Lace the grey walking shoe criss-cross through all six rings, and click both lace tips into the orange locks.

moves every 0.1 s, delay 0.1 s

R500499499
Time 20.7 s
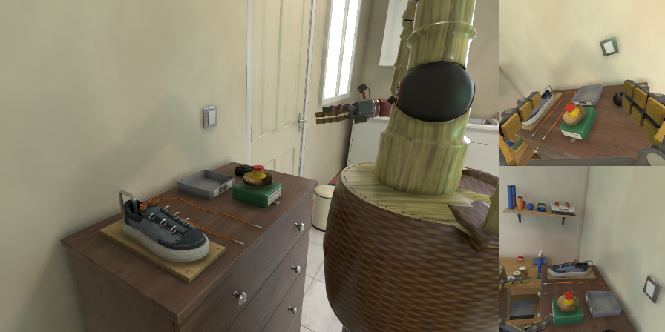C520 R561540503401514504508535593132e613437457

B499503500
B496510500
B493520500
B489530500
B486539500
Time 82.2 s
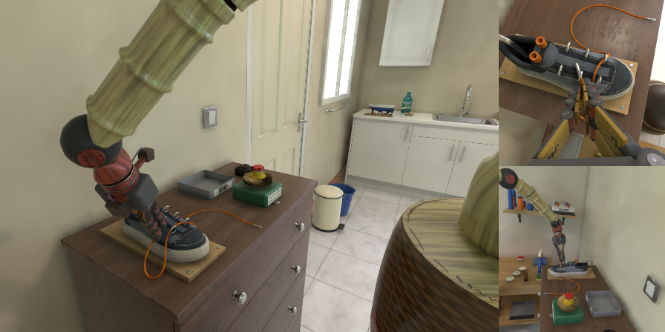C520 R443588388508587549597504476003e519462343

R501503502
hold
hold
R501498501500500500500
hold
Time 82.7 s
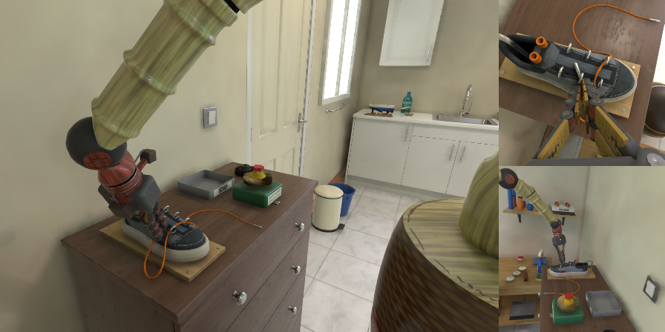C520 R443589389507587550598505478003e519462344

hold
R501498501500500500510
R501498501500500500509
hold
hold
hold
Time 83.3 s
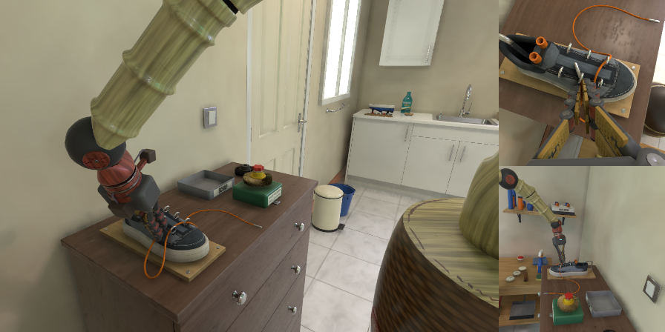C520 R443589389507587550597504478004e519462344

hold
hold
hold
hold
hold
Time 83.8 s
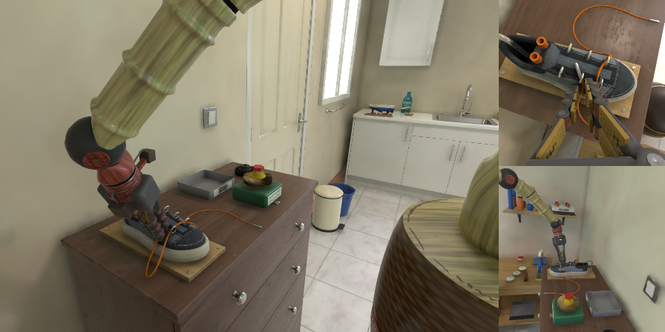C520 R443589389507586550598504478012e519462344

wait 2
R501493498
R501486496
R500478495
R501476497499502500500
R500478501496515501500
R500482505492530501500
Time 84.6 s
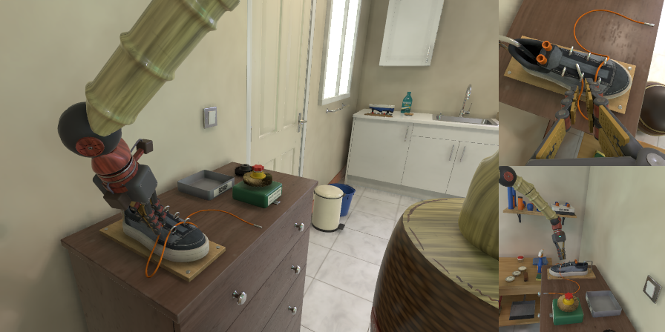C520 R443582387507587549597505478012e521458343

R499488509489541502500
R499493511487547504500
R502496512487550507500
R504495512489551509500
R506495512491550511500
